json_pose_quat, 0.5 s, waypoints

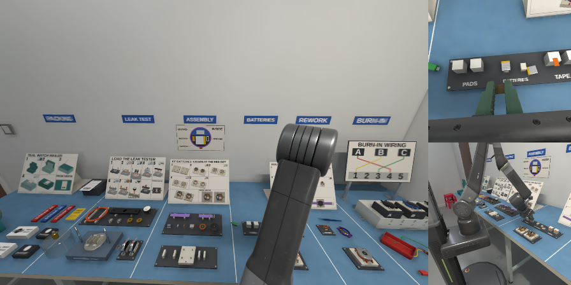R 499 -91 85, 61 16 -77, 26 -97 0, 14. Base. Camera -80 27 742, 89 28 -35, 30 -96 0
{"arm": {"position": [0.499, -0.091, 0.085], "rotation": [0.044, -0.934, -0.124, -0.333], "gripper": 0.014}, "base": [0.000, 0.000, 0.000]}

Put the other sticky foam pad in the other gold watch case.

{"arm": {"position": [0.440, -0.186, 0.069], "rotation": [0.042, -0.934, -0.123, -0.331], "gripper": 0.010}}
